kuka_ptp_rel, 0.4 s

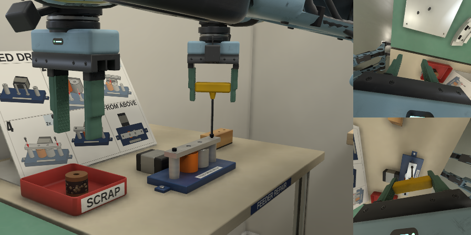R joints 128 21 -97 98 103 -86 142, 472 -55 168, 0 0 -100, -92 -40 0, 79. L joints 134 72 -100 112 -81 96 -54, 434 390 182, 1 0 -100, 100 -6 1, 50. Torso joints 436. Base. Camera 55 748 289, 53 -83 -19, -84 -54 0

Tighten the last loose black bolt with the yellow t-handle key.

R: PTP_REL {A1 0.00, A2 -0.01, A3 1.34, A4 -0.28, A5 0.18, A6 -1.37, A7 -9.31}
R: GRIP(69.3)
